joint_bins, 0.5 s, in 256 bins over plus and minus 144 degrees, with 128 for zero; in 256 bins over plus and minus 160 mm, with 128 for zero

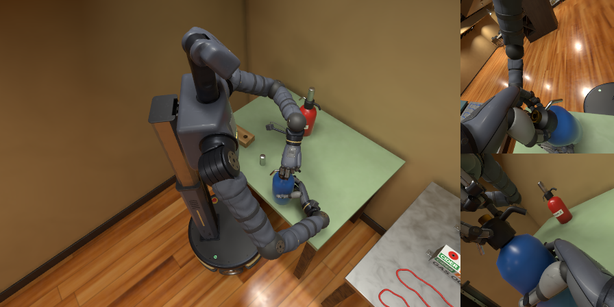R joints 27 34 -62 69 136 -80 -37, 317 -74 862, -87 47 -17, 46 88 8, 96, tips 16 -11 123, 21 108 123, 4 96 126, -12 97 122, -28 94 108. L joints 55 19 -73 116 74 -72 -21, 318 -80 988, 0 -1 -100, 31 95 -1, 41, tips 18 -12 125, 25 -69 126, 6 -67 125, -10 -40 58, -21 -40 53. Torso joints 779. Base. Camera 140 -681 1933, -4 61 -79, 99 -5 -9

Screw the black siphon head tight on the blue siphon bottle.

128 128 128 128 128 128 128 213 128 128 128 127 126 128 128 128 128 128 127 129 128 129 128 134 118 125 112 147 112 87 68 127 129 128 128 128 128 128 128 128 128 127 127 128 128 128 128 128 128 128
